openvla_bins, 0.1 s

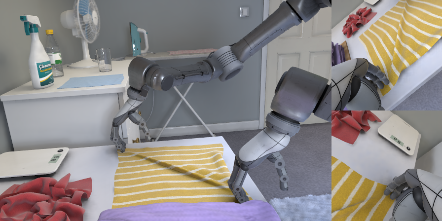R -100 104 913, 34 90 27, -94 32 11, 72, tips 11 7 134, 25 94 136, 6 95 136, -11 95 131. L 215 173 627, 30 91 28, 95 -29 -9, 72, tips 11 -7 134, 24 -95 135, 7 -95 135, -12 -95 131. Base. Camera 581, -6 -95 -29

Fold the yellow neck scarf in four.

128 128 128 128 128 128 188 128 128 128 128 129 127 128 128 128 128 128 128 128 128 128 128 128 128 176 128 128 128 128 128 128 128 128 128 128 128 128 128 128 128
